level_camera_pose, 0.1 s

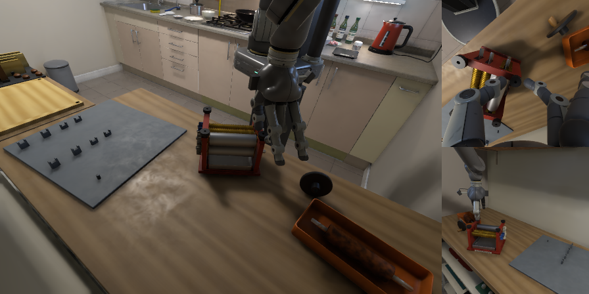R 136 316 451, 0 100 0, 32 0 -95, 35, tips 0 -30 176, 30 125 157, 0 28 178, -30 125 157. Base. Camera 480, 4 65 76, 100 -7 0
R534579363500600500532500405035t500500500i500500500m500500500r500500500 B500500500

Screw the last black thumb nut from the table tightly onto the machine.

R534579363500600500567500426035m500500499
